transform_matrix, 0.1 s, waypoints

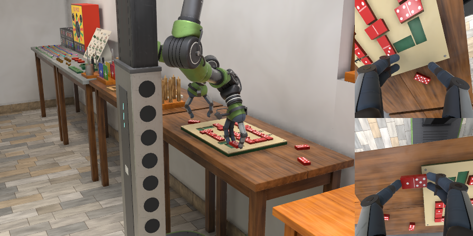R 196 -213 867, 1 -1 -100, -7 100 -1, 50, tips 0 -33 145, 12 33 147, -12 34 147. L 221 175 871, 10 -5 -99, -91 40 -11, 59, tips 0 39 145, 12 -38 147, -12 -38 147. Base. Camera -585 -1649 1452, 34 90 -29, 93 -36 -2
right matrix: -0.997 -0.071 0.012 0.196 -0.071 0.997 -0.005 -0.213 -0.011 -0.006 -1.000 0.867; gripper: 0.050; thumb: 0.000 -0.033 0.145; index: 0.012 0.033 0.147; middle: -0.012 0.034 0.147
left matrix: -0.402 -0.911 0.098 0.221 -0.916 0.399 -0.045 0.175 0.002 -0.108 -0.994 0.871; gripper: 0.059; thumb: 0.000 0.039 0.145; index: 0.012 -0.038 0.147; middle: -0.012 -0.038 0.147
base: 0.000 0.000 0.000

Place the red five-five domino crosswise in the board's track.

right matrix: -0.998 -0.060 -0.004 0.219 -0.060 0.998 -0.003 -0.135 0.004 -0.003 -1.000 0.859; gripper: 0.035; thumb: 0.000 -0.025 0.144; index: 0.012 0.026 0.146; middle: -0.012 0.027 0.146
left matrix: -0.627 -0.778 0.019 0.228 -0.779 0.628 0.002 0.252 -0.014 -0.013 -1.000 0.856; gripper: 0.060; thumb: 0.000 0.040 0.145
base: 0.001 0.000 0.000
